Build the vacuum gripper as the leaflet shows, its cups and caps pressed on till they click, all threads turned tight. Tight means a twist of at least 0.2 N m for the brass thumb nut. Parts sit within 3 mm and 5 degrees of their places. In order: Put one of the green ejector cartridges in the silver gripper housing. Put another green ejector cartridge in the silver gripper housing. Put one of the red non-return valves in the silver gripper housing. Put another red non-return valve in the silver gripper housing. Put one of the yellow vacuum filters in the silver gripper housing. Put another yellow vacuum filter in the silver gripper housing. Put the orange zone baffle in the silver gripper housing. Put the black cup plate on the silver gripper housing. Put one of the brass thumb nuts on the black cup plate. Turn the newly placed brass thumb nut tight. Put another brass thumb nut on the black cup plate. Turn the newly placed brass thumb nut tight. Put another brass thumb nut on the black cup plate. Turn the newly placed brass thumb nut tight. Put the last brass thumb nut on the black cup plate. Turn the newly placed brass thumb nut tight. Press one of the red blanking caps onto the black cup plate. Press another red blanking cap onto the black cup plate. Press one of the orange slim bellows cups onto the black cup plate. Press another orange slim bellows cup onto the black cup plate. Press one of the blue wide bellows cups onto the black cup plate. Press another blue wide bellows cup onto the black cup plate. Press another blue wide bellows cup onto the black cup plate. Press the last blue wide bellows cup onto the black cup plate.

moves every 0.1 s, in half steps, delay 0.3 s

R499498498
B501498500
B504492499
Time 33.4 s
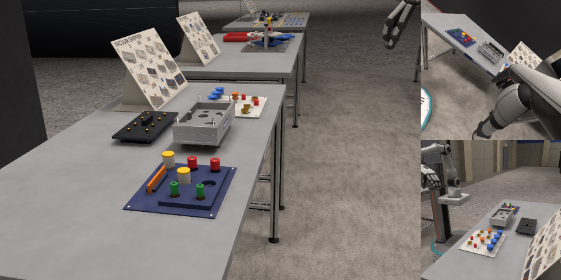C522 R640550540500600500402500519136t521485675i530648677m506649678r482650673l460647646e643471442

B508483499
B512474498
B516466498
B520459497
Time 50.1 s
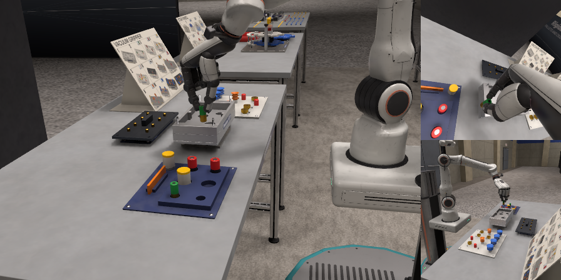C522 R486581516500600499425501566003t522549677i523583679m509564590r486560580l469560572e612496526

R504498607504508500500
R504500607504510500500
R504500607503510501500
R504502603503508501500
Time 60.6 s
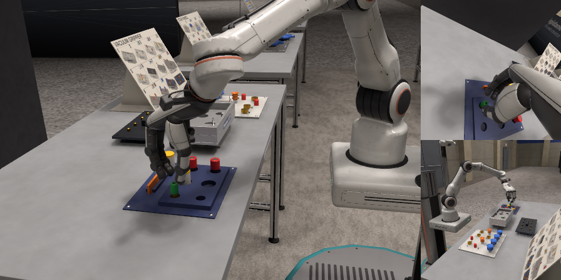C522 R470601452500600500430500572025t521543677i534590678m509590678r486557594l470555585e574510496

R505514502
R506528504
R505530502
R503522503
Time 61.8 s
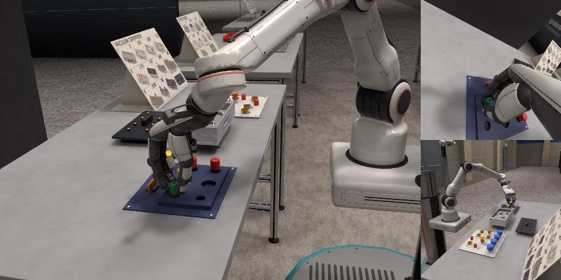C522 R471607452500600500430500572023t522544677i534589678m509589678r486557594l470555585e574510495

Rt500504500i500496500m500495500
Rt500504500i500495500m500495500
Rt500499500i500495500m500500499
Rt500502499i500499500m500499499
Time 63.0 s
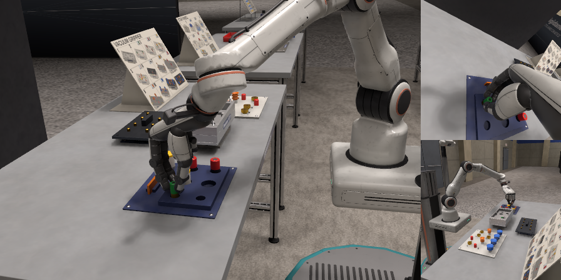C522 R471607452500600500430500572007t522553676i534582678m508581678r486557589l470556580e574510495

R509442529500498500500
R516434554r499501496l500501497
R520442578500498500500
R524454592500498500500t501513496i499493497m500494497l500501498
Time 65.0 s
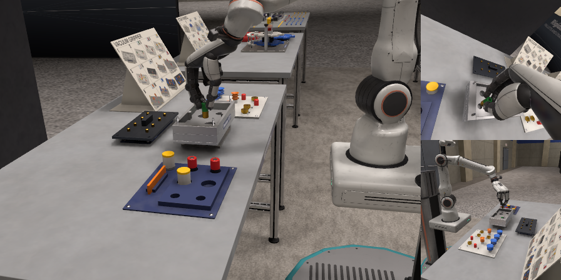C522 R489585530501600499425501566007t522553676i534582678m509580678r486561579l469559572e616496527

hold
hold
hold
hold
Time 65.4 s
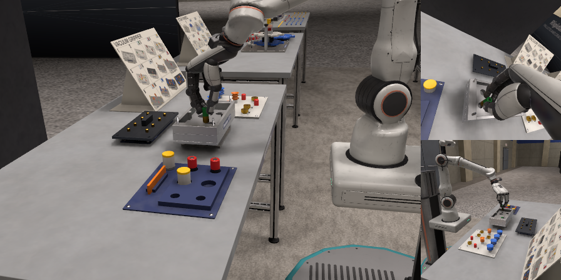C522 R489588531501600500425501566007t522552676i534582678m509580678r486561579l469559572e615496527

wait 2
R501500502501500502500
R503504501501500504500
R505514502503500503500
R505524502503500503500
R503526501
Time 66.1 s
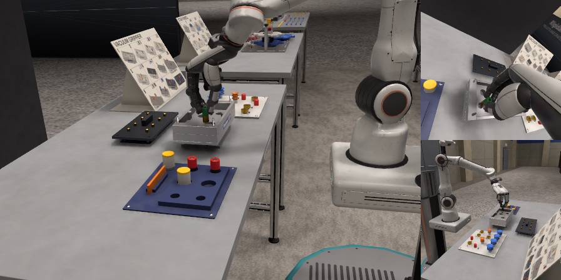C522 R489588531500600500425500566007t522552676i534582678m509580678r486561579l469559572e615496527

R503522501
R503522501
R501522502
R501520502
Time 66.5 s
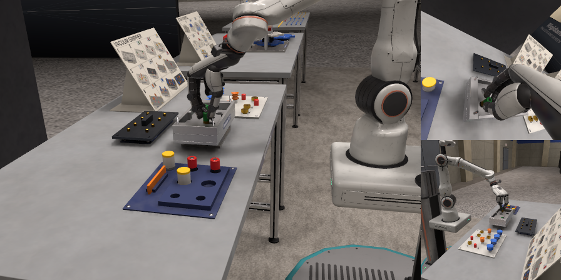C522 R489593531498600502425497566007t522552676i534582678m509580678r486561579l469559572e615496527

R501518502
R503510501
hold
R502500499t500512496i499493497
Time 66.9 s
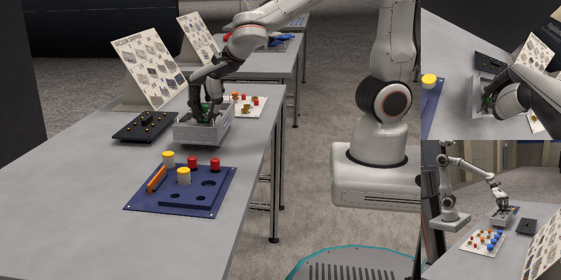C522 R489597531498600502425497566007t522552676i534582678m509580678r486561579l469559572e613496526

Rt500511497i499493498
Rt500508498i499495499m500496499
Rt500503500i499499500m500499500
Rt500499500i500501500m500501500
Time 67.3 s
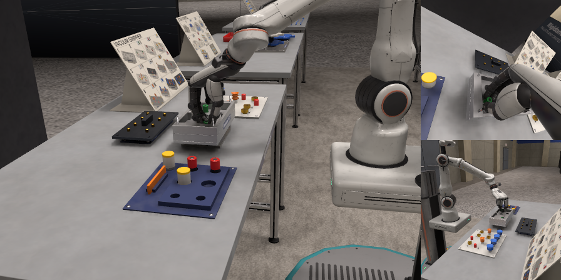C522 R489599531498600502425497566007t522552676i534582678m509580677r486561579l469559572e613496526

Rt500499500i500502500
Rt500498499m500502499
Rt500498500i500502500m500503500
Rt500497500i500503500m500504500
hold
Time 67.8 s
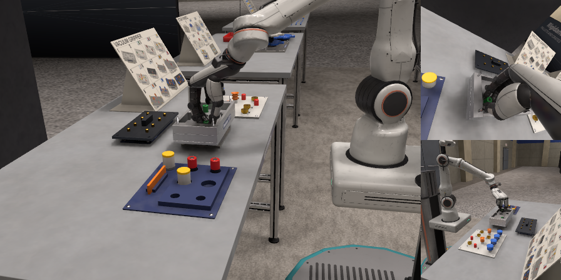C522 R489599531498600502425497566010t522551677i534583678m509582678r486561579l469559572e613496526

Ri500501500m500501500
Ri500499500
R501498502t500496500i500501500m500502500r500499501l500499501
R501494502t500494500i500502500m500503500r500498506l501498505
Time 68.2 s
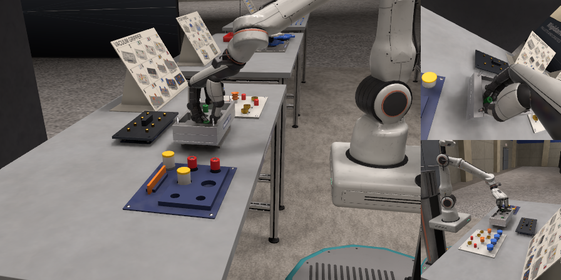C522 R489599531498600502425497566016t522549676i534587678m509585677r486561579l469559572e613496526

R501488502t500494500r500498505l500498504
R503474501t499490500i500505500m500506500r500498509l501498508
R502460499t499490500l500499505
R503448497r500499507l501499503
R504446492500502500500t500499501r500499504l501500502
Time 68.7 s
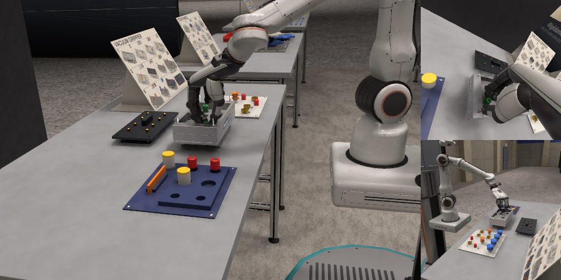C522 R489598531498600502425497566020t522546676i534588678m509588677r486559583l469558575e613496526

R502462478500506500500t500503501r500500503l501500502
R504486458499510498500t500504500r500500502l500500502
R506500431499516498500t500503500l500500503
R507500410499520498500
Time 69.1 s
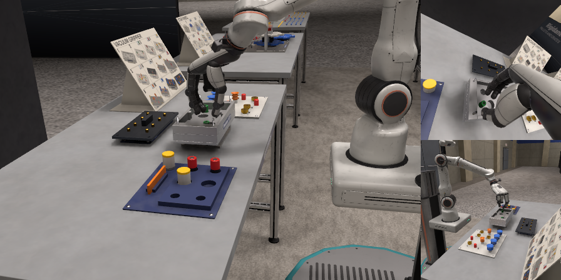C522 R489589530498600502425497566035t521536676i534592678m509593677r486558591l469556580e617496527

R509502398499522498500
R510506394497524497500
R510512394497524497500
R509522398497524497500
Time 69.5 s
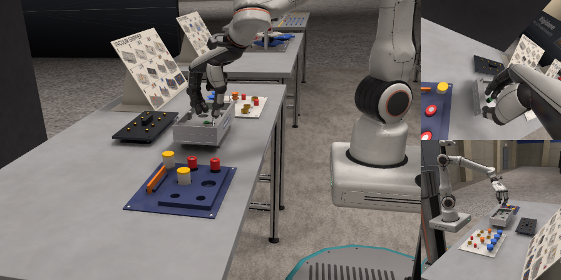C522 R491586516498600502434497575031t521540677i534592678m509593677r486557594l469556584e612496526

R509540409497520497500
R509554426497516497500
R505556456497510497500l501499500
R502546482
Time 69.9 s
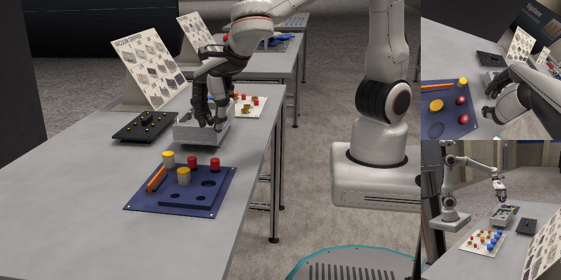C522 R493588494499600502449498586031t521540677i534592678m509593677r486557594l469556584e600497519

R501526497
hold
R503500501498500501500
hold
